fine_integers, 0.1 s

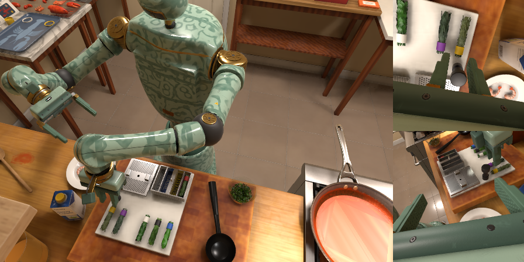R 512 -72 1160, 2 89 -46, 100 -3 -1, 110. L 631 109 1048, 20 4 -98, 22 -98 0, 29. Base. Camera 754 462 1740, -54 -28 -79, -47 88 1
51185,-7160,115955,-15780,-15306,-9512,11000,63148,10949,104759,-30867,-3422,-3260,2877,0,0,0

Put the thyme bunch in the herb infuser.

51173,-7125,115964,-15773,-15305,-9513,11000,63306,10872,104672,-30887,-3422,-3383,2877,13,-4,2
